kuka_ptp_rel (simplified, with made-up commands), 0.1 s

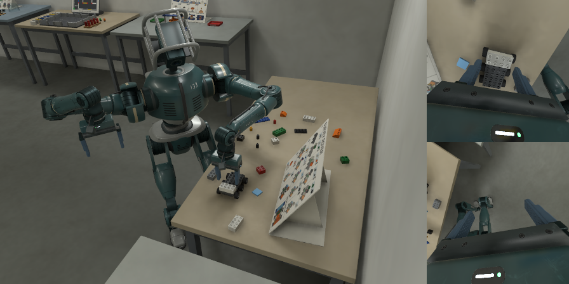R joints 140 69 -109 104 -66 112 -143, 369 -361 305, 0 0 -100, 0 -100 0, 110. L joints 96 22 -98 89 95 -84 21, 483 62 90, 1 1 -100, -71 -70 -1, 69. Torso joints 304. Base. Camera 1444 -289 996, -78 25 -58, 35 93 -7

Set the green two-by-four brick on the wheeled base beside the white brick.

R: PTP_REL {A1 0.01, A2 0.06, A3 0.00, A4 0.02, A5 -0.01, A6 0.01, A7 -0.03}
L: PTP_REL {A1 0.19, A2 4.21, A3 0.24, A4 3.50, A5 -0.04, A6 -0.18, A7 2.13}
L: GRIP(78.7)
